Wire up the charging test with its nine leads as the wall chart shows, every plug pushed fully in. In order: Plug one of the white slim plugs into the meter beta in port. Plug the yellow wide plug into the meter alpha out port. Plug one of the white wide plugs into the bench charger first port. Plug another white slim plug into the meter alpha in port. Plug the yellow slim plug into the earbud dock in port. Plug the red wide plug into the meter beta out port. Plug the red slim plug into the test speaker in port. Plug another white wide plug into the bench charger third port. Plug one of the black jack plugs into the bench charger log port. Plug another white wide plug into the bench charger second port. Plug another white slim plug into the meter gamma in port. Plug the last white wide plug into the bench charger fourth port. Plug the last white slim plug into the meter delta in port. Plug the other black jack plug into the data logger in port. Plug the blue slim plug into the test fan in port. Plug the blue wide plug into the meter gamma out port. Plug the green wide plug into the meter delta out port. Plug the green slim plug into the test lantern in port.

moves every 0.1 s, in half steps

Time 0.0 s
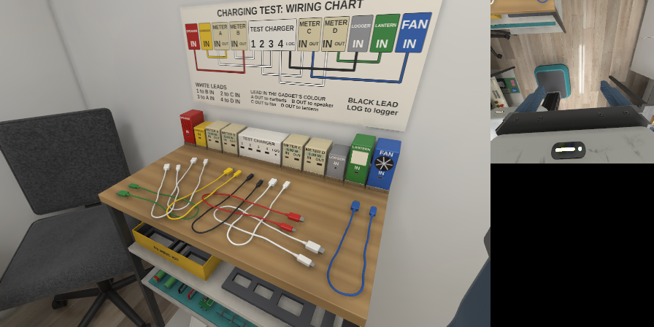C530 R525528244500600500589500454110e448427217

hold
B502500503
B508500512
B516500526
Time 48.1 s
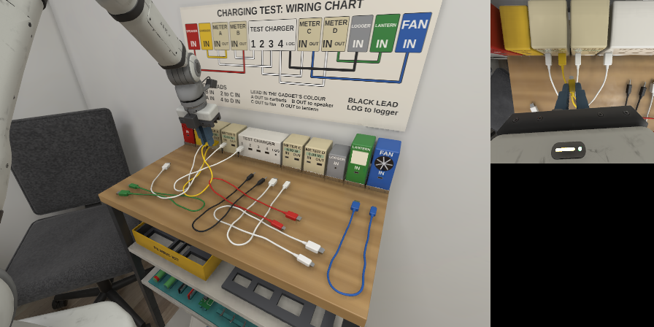C530 R466580423512597522590499456012e441471336

R422504572501508502500
R435510566500508500500
R453518557500506500500
R476526545
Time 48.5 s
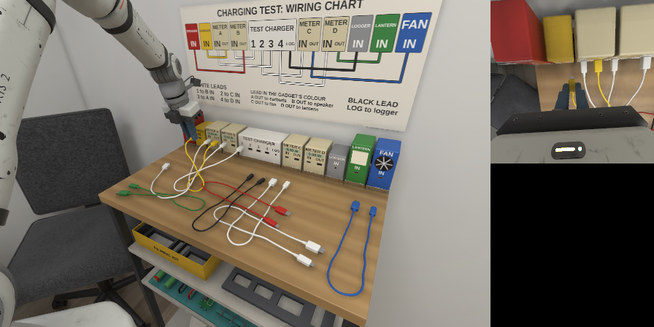C530 R452582436513597521587499451012e435478345

R494530532503502501500
R503524520
R505516511
R503506505
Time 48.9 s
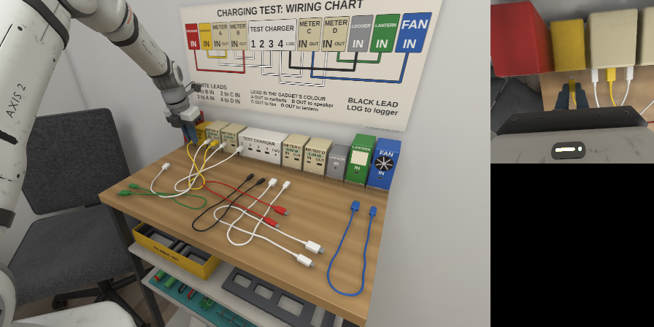C530 R452587441513597522587500450012e435483349

hold
R500500500
hold
hold
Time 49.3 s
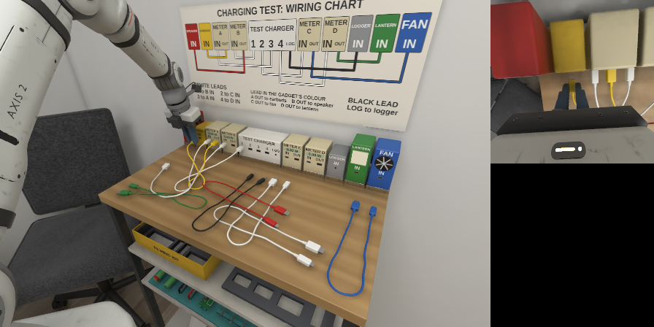C530 R452588442513597522587500450012e435484350

hold
R501498502
R504496507
R505496509
R505498509
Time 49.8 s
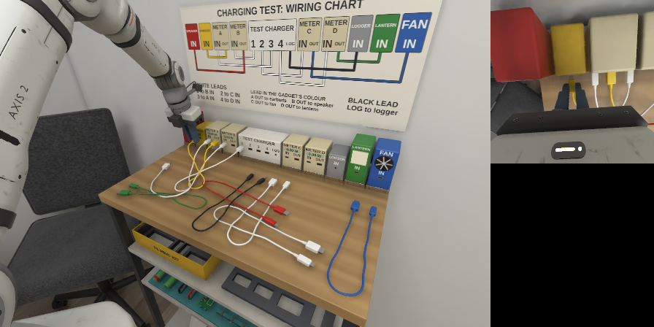C530 R453587443513597522587500450012e435484350

R504500507
R505498509
R505498509
R506498510
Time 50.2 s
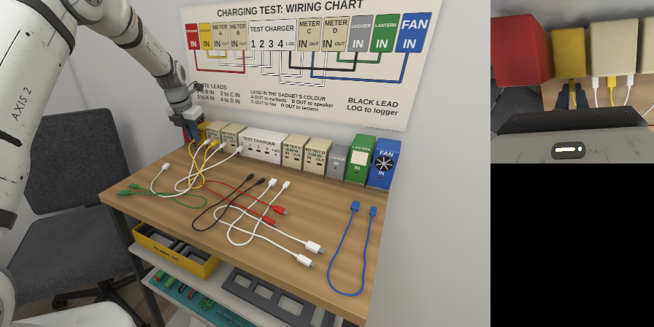C530 R453587444512597521587500450012e436485351

R508500514
R509500515
R508500514
hold
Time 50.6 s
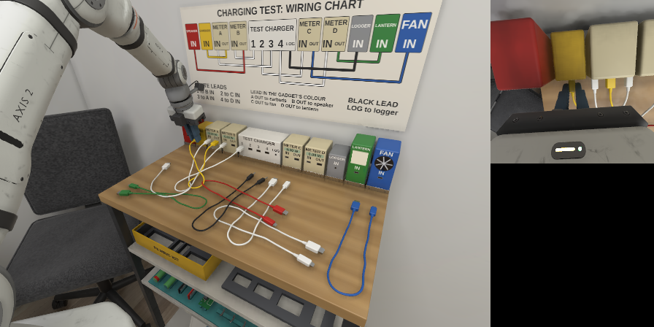C530 R454587445512597521587500450012e436486352

R504500507
R500500500
R499500498
hold
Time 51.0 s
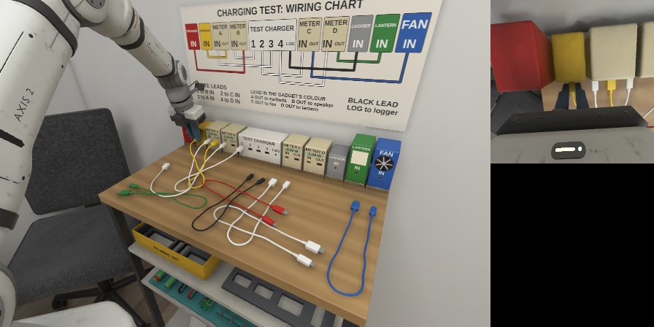C530 R454587445513597522587500450012e436486351

hold
R498498497498500501510
R498498497498500501504
hold
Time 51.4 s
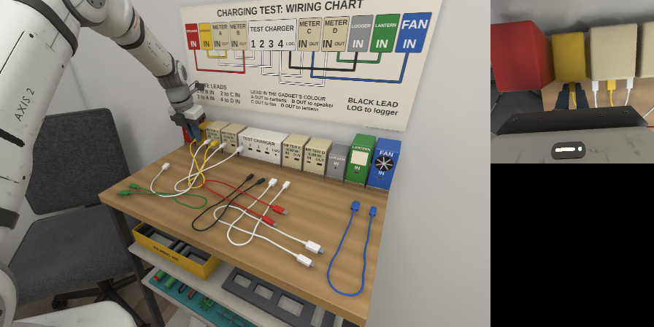C530 R454587445513597522587500450014e436486351

R499498498
hold
hold
hold
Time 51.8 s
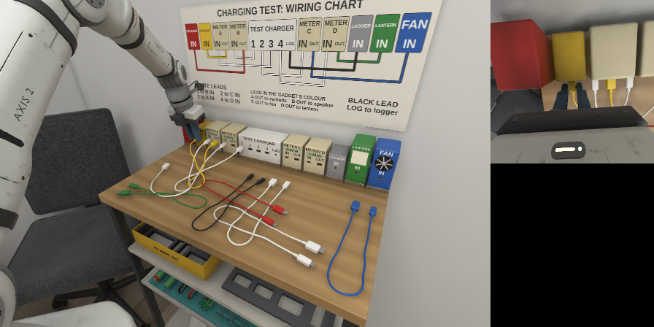C530 R454587445512597522587500450016e436486351

hold
hold
R497488495
R494474490
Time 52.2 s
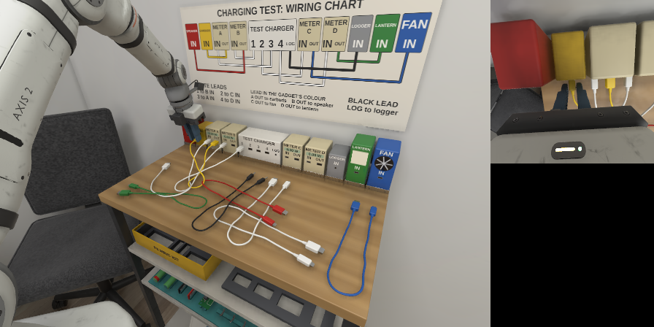C530 R454587444512597521587500450016e436485351

R495464484
R499464479500504500514
R513478468500514500500
R531490455500526500500
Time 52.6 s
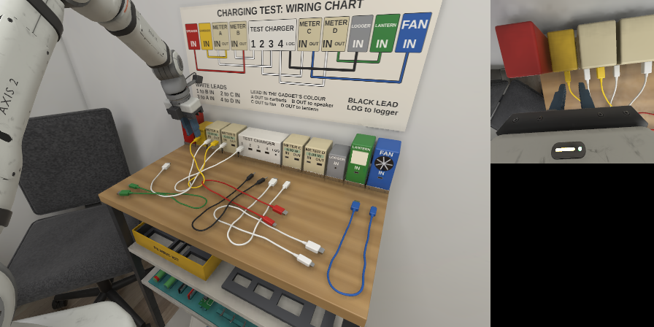C530 R455580439514597521583500445029e435480346

R552498435500540500500
R566498417500550500500
R571498406500556500500
R574498403499558498500
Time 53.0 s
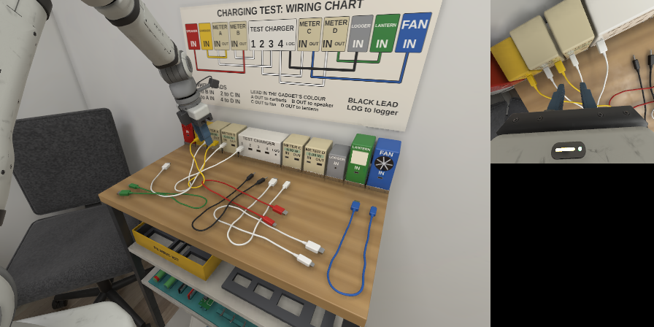C530 R468580422520597515559500419030e439473339

R577500403499560498500
R575500402500560500500
R575498402498558501500
R574498403498558501500
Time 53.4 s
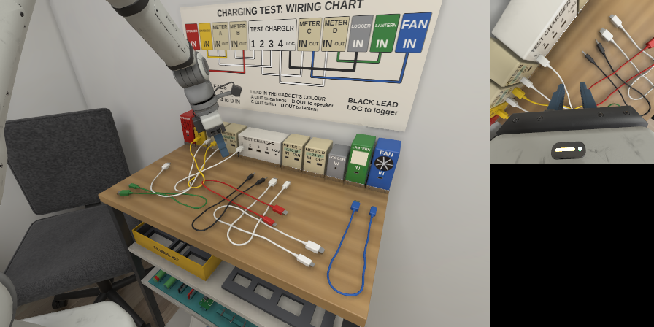C530 R483580402524597506522500402030e444468330

R574498403499558498500
R573500401499560498500
R571498402497560499500
R571500402498558501500
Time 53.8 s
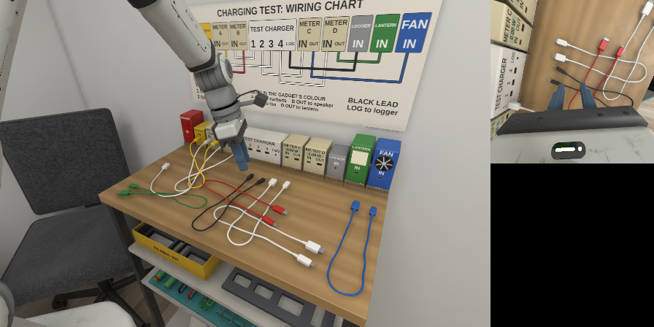C530 R498580382525597495480500402030e450464323

R572500404500558500500
R569500403499556498500
R561500415499550498500
R549506432497540499500
